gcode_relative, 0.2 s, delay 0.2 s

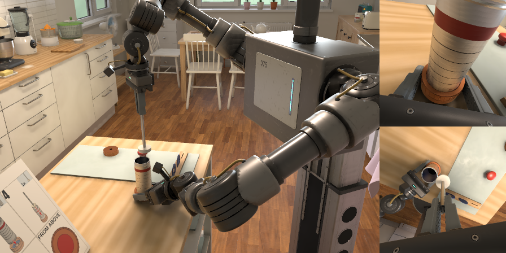R 471 -217 288, 0 0 -100, 9 -100 0, 9. L 490 -176 17, 46 -78 -42, -86 -51 0, 65. Base. Camera 705 816 696, -33 -85 -41, -93 37 -2

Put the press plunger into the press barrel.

T1 G91 G1 X6.6 Y12.7 Z-2.0 A0.0 B0.0 C0.0 S6.9
T2 G91 G1 X0.0 Y0.0 Z0.0 A0.0 B0.0 C0.0 S55.3
